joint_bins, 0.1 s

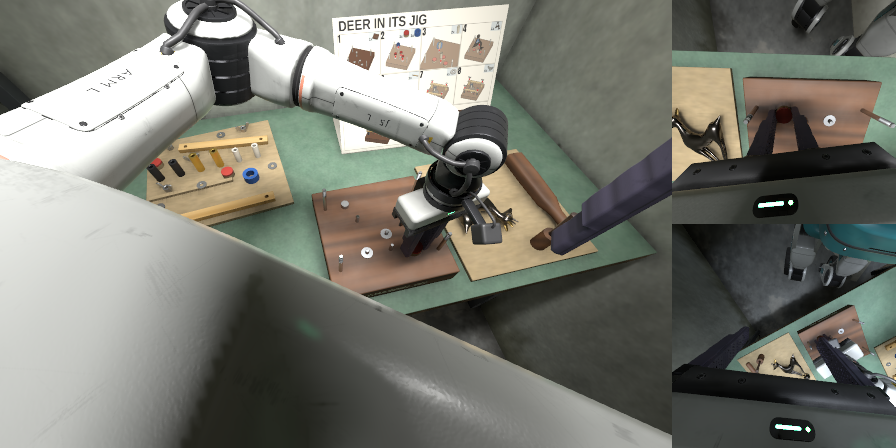R joints 125 50 -94 123 -58 97 -106, 323 -185 319, 0 0 -100, 0 100 0, 128. L joints 86 10 -99 94 -95 80 -47, 403 -16 70, 0 0 -100, -74 67 0, 29. Torso joints 363. Base. Head 25 59. Camera 131 28 535, 46 22 -86, 42 -91 0

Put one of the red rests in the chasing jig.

128 128 128 128 128 128 128 255 129 127 128 128 129 129 129 0 128 128 128 128 128 128
